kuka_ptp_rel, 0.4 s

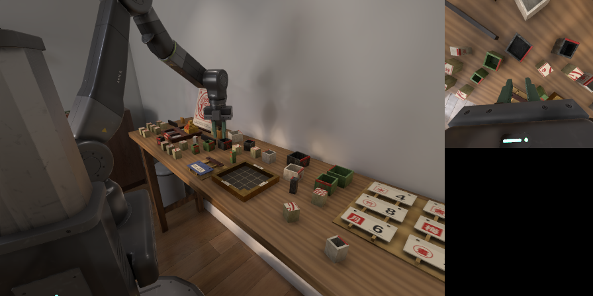R joints 55 38 85 0 57 -22, 294 -446 90, 0 1 -100, -54 -84 -1, 27. Torso joints 403. Base. Camera -484 -179 396, 86 -31 -41, -36 -93 -6

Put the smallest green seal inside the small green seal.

PTP_REL {A1 6.96, A2 -1.04, A3 3.19, A4 -0.27, A5 -2.39, A6 21.90}
